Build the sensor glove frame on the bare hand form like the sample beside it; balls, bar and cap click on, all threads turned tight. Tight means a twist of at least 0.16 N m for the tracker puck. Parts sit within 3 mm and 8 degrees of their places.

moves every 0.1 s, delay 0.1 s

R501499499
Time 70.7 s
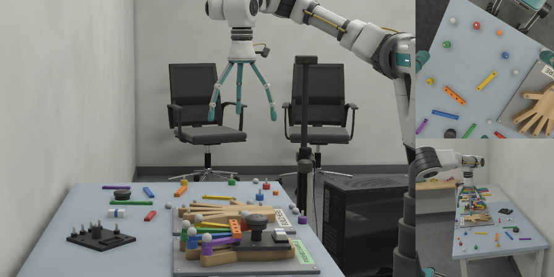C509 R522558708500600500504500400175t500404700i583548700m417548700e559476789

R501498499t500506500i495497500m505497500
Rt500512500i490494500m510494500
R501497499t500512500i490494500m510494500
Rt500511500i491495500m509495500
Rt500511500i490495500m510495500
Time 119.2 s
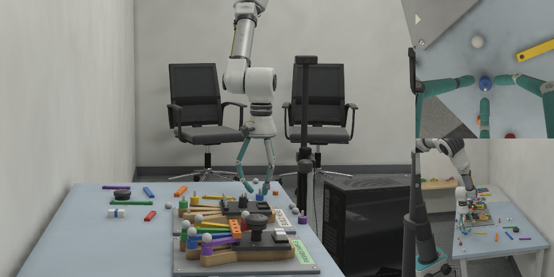C509 R535608696500600500458500591033t500477700i520511699m480512699e538460743

hold
R502501500
Rt500503500i498499500m502499500
Rt500506500i496498500m504498500
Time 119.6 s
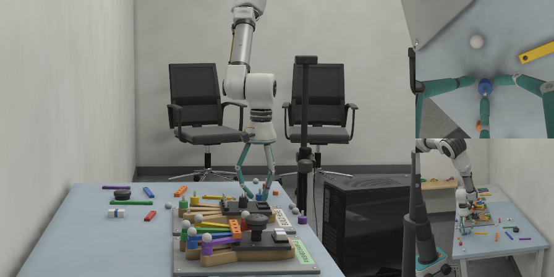C509 R535611696500600500458500591033t500477700i520511699m480512699e537461743

Rm504498500
Rt500505500i496498500m504498500
Rt500501500i499499500m501499500
Rt500506498i494496498m506496498
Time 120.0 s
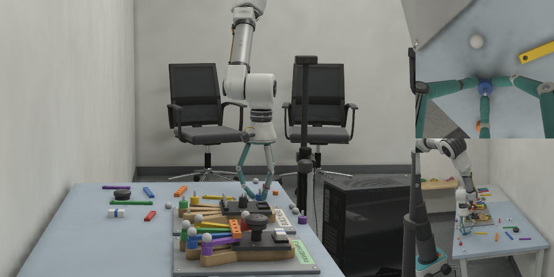C509 R535611696500600500458500591022t500484700i515509699m484509699e537461742

Rt500506498i493496498m507496498
hold
hold
R501490499
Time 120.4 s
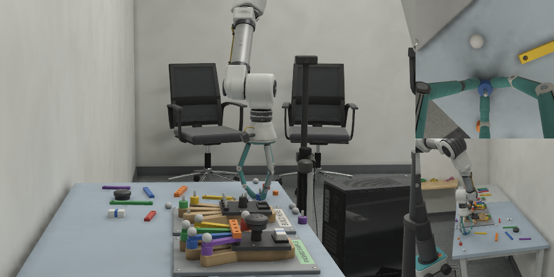C509 R535611696500600500458500591018t500486699i513508699m486508699e537461742

R500480498
R495466491
R490458483
R479458468
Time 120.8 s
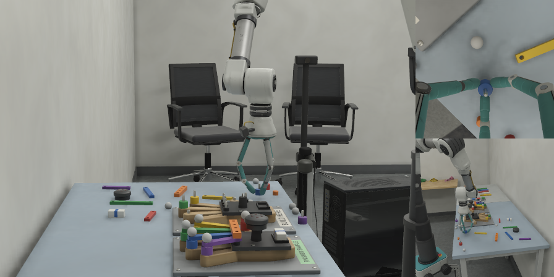C509 R534604695500600500458500591018t500486699i513508699m486508699e541457746

R470465456
R464476447
R460485442
R459492440
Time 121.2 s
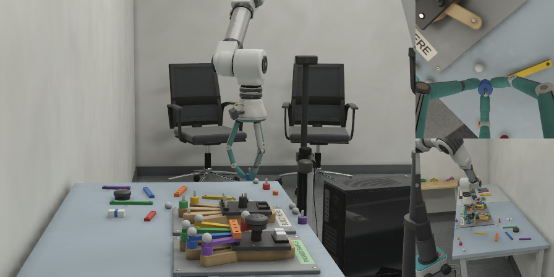C509 R525594683500600500458500591018t500486699i513508699m486508699e539457744

R459496440e463522461
R459498440e462518456
R459498440e464516454
R459498440
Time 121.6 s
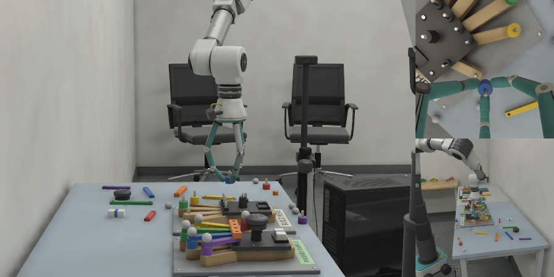C509 R511592663501600500458500591018t500486699i513508699m486508699e527465732

R460499442
R461500444
R465501449
R472503459
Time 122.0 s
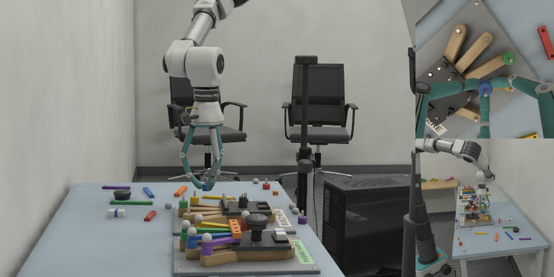C509 R496592641501600500458500591018t500486699i513508699m486508699e514472711

R481504471
R490503483
hold
hold
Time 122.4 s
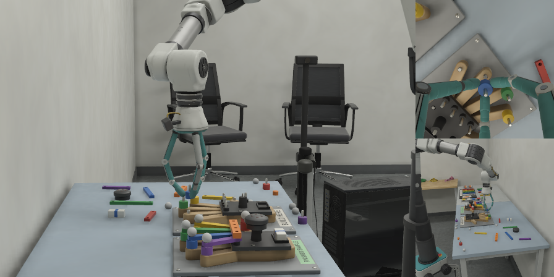C509 R489594632501600500458500591018t500486699i513508699m486508699e511475704

hold
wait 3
R502499501
hold
hold
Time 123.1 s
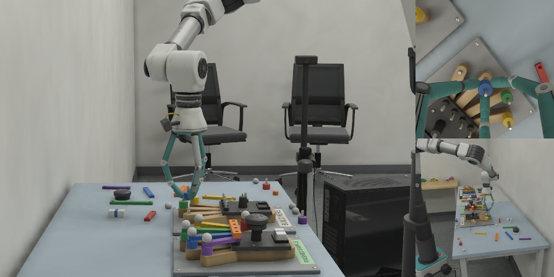C509 R489594631500600500458500591018t500486699i513508699m486508699e511475704

R502498501
hold
hold
hold
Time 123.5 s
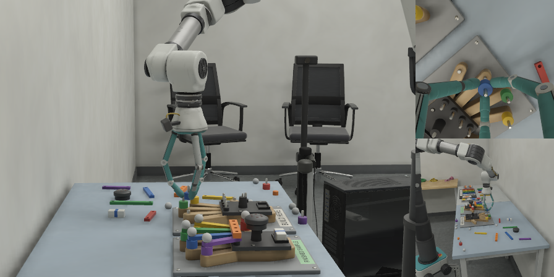C509 R489594632500600500458500591018t500486699i513508699m486508699e512475705

R501505499
R501510499
R502515500
R501515500i493497498m506496498
R502512500
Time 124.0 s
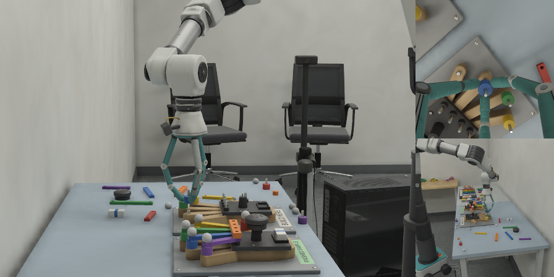C509 R489598632500600500458500591018t500486699i513508699m486508699e512477703

R501509500e499503495
R501505500
hold
R502500500
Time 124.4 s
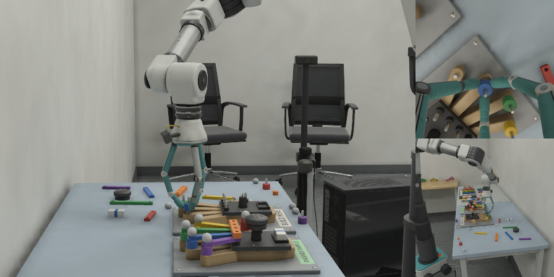C509 R489601632500600500458500591018t500486699i513508699m486508699e511477702

hold
hold
R502501500
R502504500t500503499i496497498m505498498
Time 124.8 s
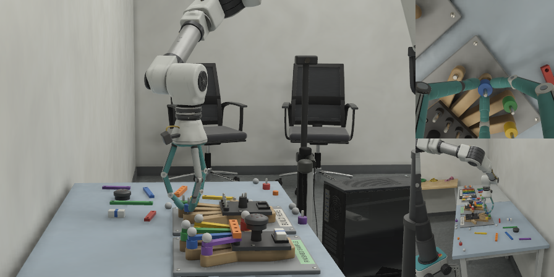C509 R489601632500600500458500591018t500486699i513508699m486508699e511477702

Rt500501500i499499500m502499500
Rt500499500i500501500m499500500
Rt500499500i501501500m498500500
R501499500t500498500i501501500m498501500
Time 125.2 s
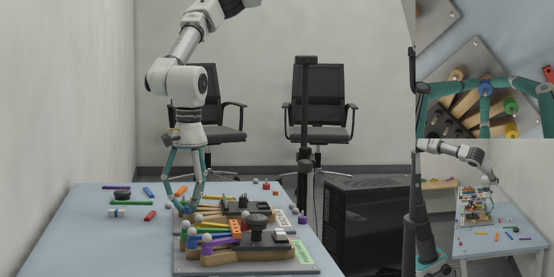C509 R489602632500600500458500591020t500484699i514509699m485508699e511478701

Rt500498500i502501500m498501500
Rt500494500i504503500m496503500
Ri504503500
Rt500496500i503502500
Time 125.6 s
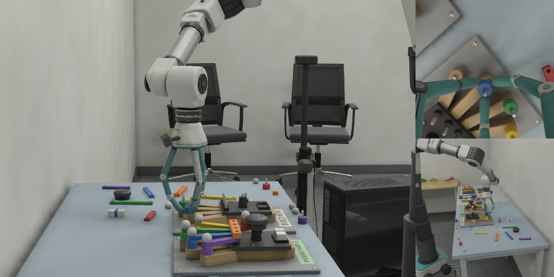C509 R489603632500600500458500591030t500479699i518511699m481511699e511478701

hold
R502497500i501500500
R502490500t500499500
R503482503
R509474513500501500500
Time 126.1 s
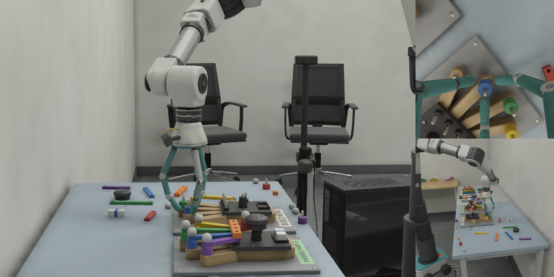C509 R489602632500600500458500591033t500477699i520512699m480511699e511478701

R517472526500502500500
R525475541500503500500
R530481551500504500500
R533488558500505500500
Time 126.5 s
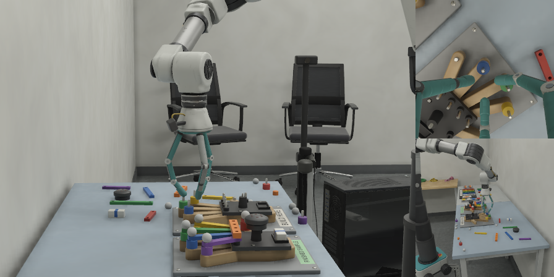C509 R493594639500600500459500591034t500476699i520512699m480511699e514472711

R535493560500505500500
R535496560500505499500
R536498560500505499500
R535499559501505499500
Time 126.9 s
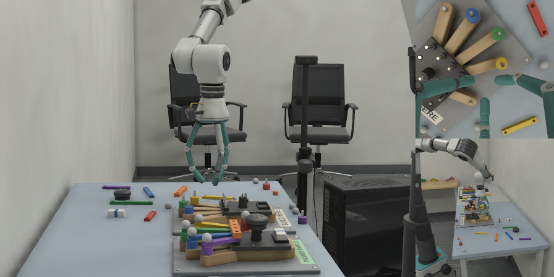C509 R505591661500600499465500594034t500476699i520512699m480511699e527464732

R536499560501505500500
R535499560501505500500
R535498560500505500500e541475535
R535499560500505500500e542476533
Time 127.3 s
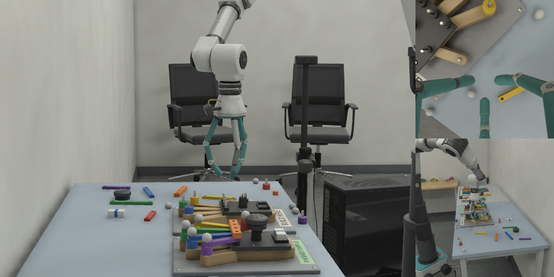C509 R516591682500600500471500596034t500476699i520512699m480511699e539457745

R536499560500505500500
R536499559500505500500
R536500559500505500500
R535502559500505500500e537476517
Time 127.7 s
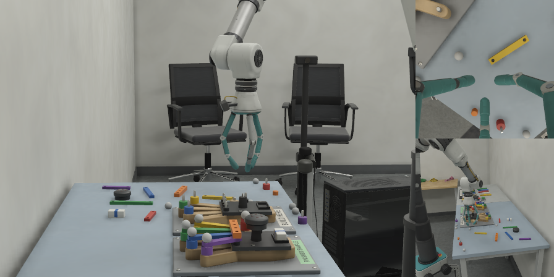C509 R527591702500600500476500597034t500476699i520512699m480511699e554448754

R534506558500505499500e531480513
R531512554500505500500
R527518547501504500500
R519521532501503500500
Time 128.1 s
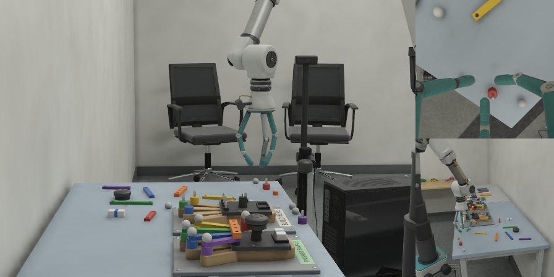C509 R538594721500600499482501598034t500476699i520512699m480511699e562442758

R511521517
R505515506
hold
R502501499500500500500
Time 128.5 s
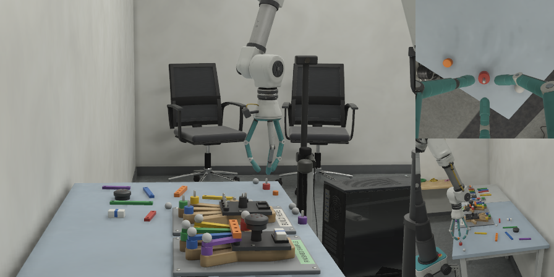C509 R541601728500600500484500599034t500476699i520512699m480511699e559445757

R502499498
hold
hold
R502506498
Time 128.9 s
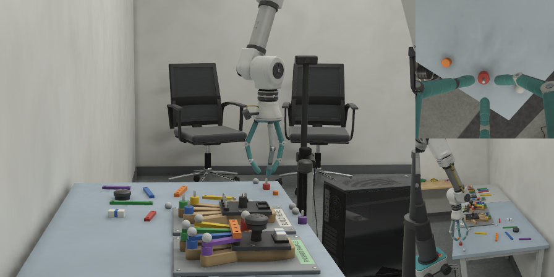C509 R542601729500600500484500599034t500476699i520512699m480511699e559444757

R502513498
R502518497e476515489
R501520497e474514488
R502519498e474514487
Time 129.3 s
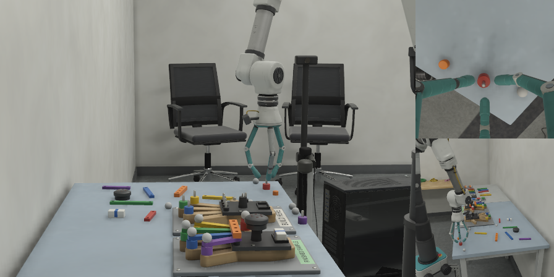C509 R542605728500600500484500599034t500476699i520512699m480511699e556447755

R501517498
R502511498
R502506498
hold
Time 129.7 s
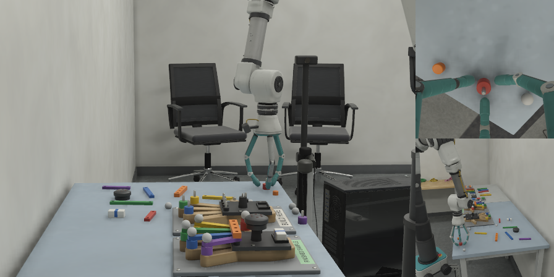C509 R541611728500600500484500599034t500476699i520512699m480511699e549451752

Rt500502500i498498500m502499500
Rt500504500i496497500m503498500
Rt500504500m503498500
Rt500504500i496498500m503498500
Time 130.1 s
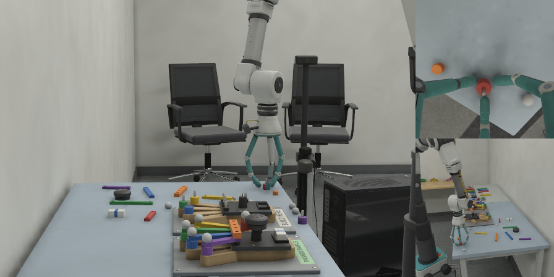C509 R541611728500600500484500599026t500480699i517509699m483510699e548452751

Rt500504500i497498500m503498500
Rt500502499i497498499
Rt500505499i493496498m506496498
Rt500499500i499500500m501500500
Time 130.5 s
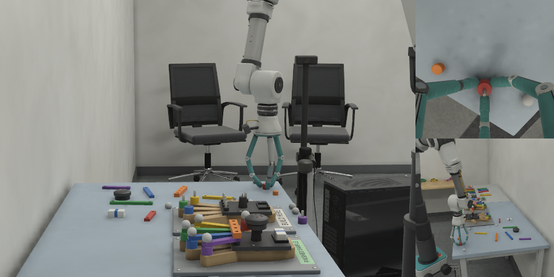C509 R541611728500600500484500599019t500483699i513507699m486508699e549452751

Rt500504500i495497499m505498499
Rt500505499i494497498m506497498
hold
Ri494496498
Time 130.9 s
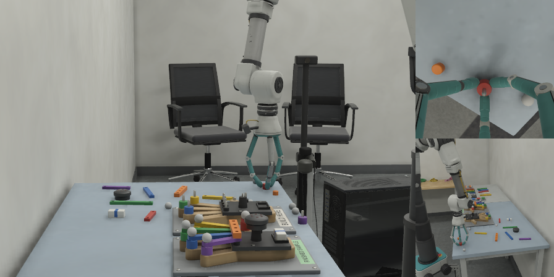C509 R541611728500600500484500599018t500484699i513507699m486508699e549452751

hold
hold
Ri494497498
hold
R503500497
R503500496
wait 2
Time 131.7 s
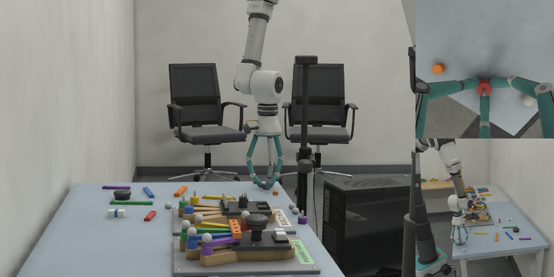C509 R542611728500600500484500599018t500484699i513507699m486508699e548452751

hold
R502492498
R502483497
R500470492
